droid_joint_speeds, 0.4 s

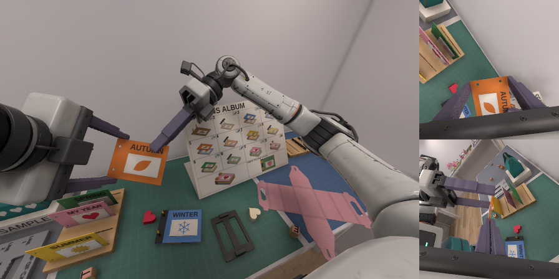R joints 77 41 -55 90 -52 82 7, 443 -43 1053, -22 83 -52, 61 -30 -74, 1. L joints 117 39 -90 127 -101 73 149, 459 48 1041, 60 -29 -74, 59 -46 66, 90. Torso joints 278. Base. Head -26 36. Camera 149 -38 1264, 73 -35 -58, -43 -90 0

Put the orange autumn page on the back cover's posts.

[0.02, -0.01, -0.01, -0.01, 0.00, 0.01, 0.02, 0.81, 0.00, 0.00, 0.00, 0.00, 0.00, 0.00, 0.00, 0.34, 0.000, 0.000, 0.000, 0.000, 0.00, 0.00]
